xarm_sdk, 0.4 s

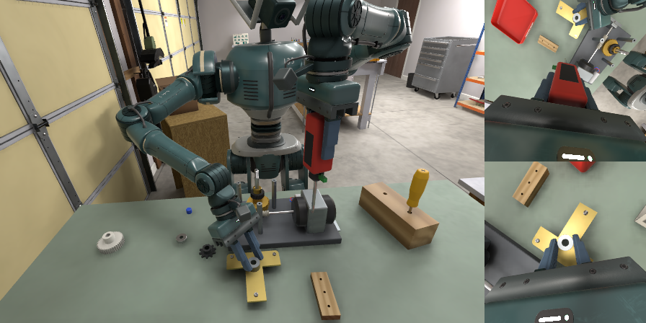R 574 -100 48, 36 36 -86, 70 -71 -1, 29. L 553 38 318, 1 0 -100, -97 -25 -1, 42. Base. Camera 958 -104 526, -87 -1 -49, 3 100 -6
right.set_servo_cartesian([574.2, -99.6, 47.5, -179.6, -30.4, 44.5])
right.set_gripper_position(225)
left.set_servo_cartesian([553.3, 37.5, 318.1, -179.6, 0.0, -75.3])
left.set_gripper_position(323)
base.move(0.0, 0.0, 0.0)

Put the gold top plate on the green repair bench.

right.set_servo_cartesian([572.7, -99.2, 18.6, -179.7, -30.6, 44.6])
right.set_gripper_position(2)
left.set_servo_cartesian([552.7, 37.6, 319.3, -179.6, -0.1, -75.3])
left.set_gripper_position(247)
